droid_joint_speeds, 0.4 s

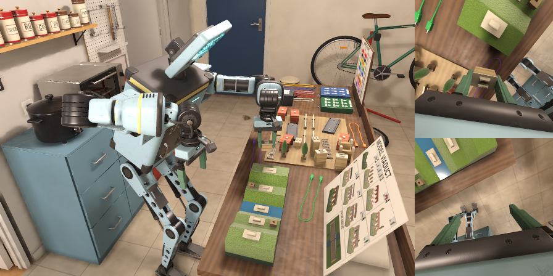R joints 8 122 26 116 119 -81 36, 411 -369 216, 0 0 -100, 0 -100 0, 110. L joints 115 19 -79 91 89 -101 10, 508 53 132, 0 0 -100, -88 -47 0, 46. Torso joints 406. Base. Camera 870 -1030 788, -45 75 -48, 87 49 -5

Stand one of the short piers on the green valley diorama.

[0.01, 0.00, 0.00, 0.00, 0.00, -0.01, 0.00, 0.00, 0.09, -0.70, -0.06, -1.00, -0.07, 0.07, -0.85, 0.67, -0.002, 0.000, 0.000, 0.000]
